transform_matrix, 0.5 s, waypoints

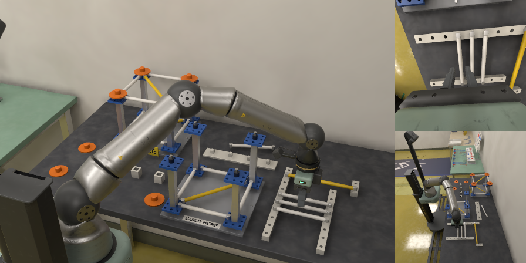R 417 -517 84, 0 0 -100, 100 1 0, 24. Base. Camera -714 -633 1032, 78 31 -54, 36 -93 -2
matrix: -0.007 1.000 -0.001 0.417 1.000 0.007 0.003 -0.517 0.003 -0.001 -1.000 0.084; gripper: 0.024
base: 0.000 0.000 0.000

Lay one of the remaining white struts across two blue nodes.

matrix: -0.007 1.000 -0.001 0.419 1.000 0.007 -0.007 -0.517 -0.007 -0.001 -1.000 0.027
